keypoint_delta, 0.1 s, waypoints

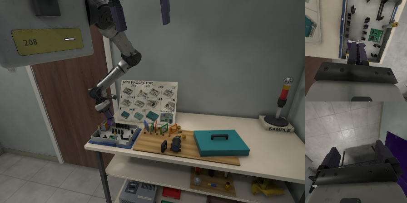R -21 -11 411, 13 99 8, 97 -11 -24, 94. L -299 519 949, 43 90 -11, -24 -1 -97, 4. Base. Camera 640, -2 41 91, 100 4 0

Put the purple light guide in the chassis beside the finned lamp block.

R500500500 L498528501502500504500500495 B500500500
